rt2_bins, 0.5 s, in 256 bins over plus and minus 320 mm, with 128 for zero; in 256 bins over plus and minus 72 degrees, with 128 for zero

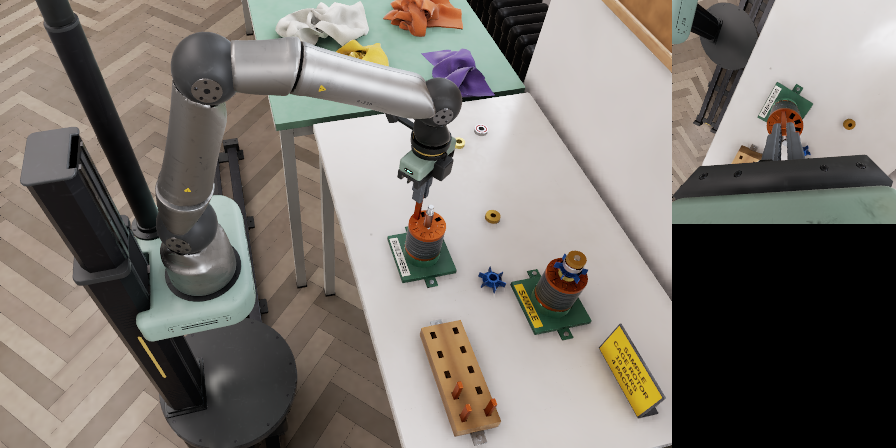R 492 -67 185, 0 0 -100, 82 57 0, 7. Base. Camera 176 -701 976, 14 60 -79, 97 -23 0

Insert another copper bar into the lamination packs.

0 128 128 116 128 128 128 255 128 128 128
